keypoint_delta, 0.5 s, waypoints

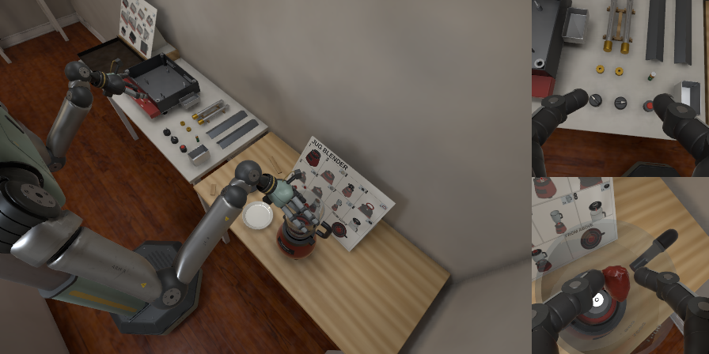R 125 787 394, 74 66 -9, 16 -30 -94, 24, tips 0 -22 145, 23 95 135, 0 19 146, -23 95 135. L -531 756 905, 46 74 49, 72 1 -70, 53, tips 0 37 145, 23 -100 131, 0 -34 146, -23 -98 133. Base. Camera 1131, 0 84 54, 100 0 0

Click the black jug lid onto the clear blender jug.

R479468524490512531505495482t500485500i500506496m500514500r500507494 L500500500504500497497500503t500500500i500497497m500500500r500495495 B500500500
